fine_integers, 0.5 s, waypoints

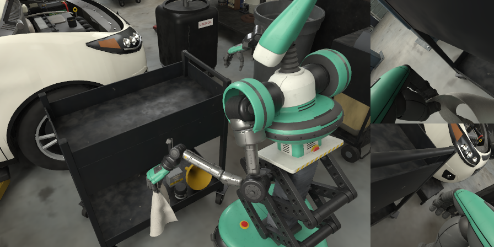R 539 -108 888, 0 0 -100, 91 42 1, 60, tips 15 9 124, 21 84 126, 4 85 125, -12 85 122, -27 87 110. L 288 499 597, -2 0 -100, -31 -95 1, 0, tips 15 -40 125, 21 -53 126, 4 -52 126, -13 -47 122, -28 -49 109. Camera -521 812 1630, 67 -39 -63, -53 -85 -3
53918,-10769,88818,16844,26493,84,6027,1473,930,12449,2103,8448,12566,405,8467,12542,-1242,8518,12169,-2700,8705,10953,28814,49926,59747,30961,-4901,-307,0,1510,-3967,12515,2141,-5257,12633,431,-5231,12623,-1265,-4717,12156,-2754,-4868,10935

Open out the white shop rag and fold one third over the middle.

53993,-10785,88854,16883,26540,-33,6036,1469,900,12449,2100,8467,12566,403,8449,12539,-1245,8499,12168,-2702,8709,10952,28730,49893,60047,30978,-4897,-483,42,1967,-7659,10578,1879,-2996,11588,461,-4064,12012,-1265,-4712,12157,-2800,-4913,10930
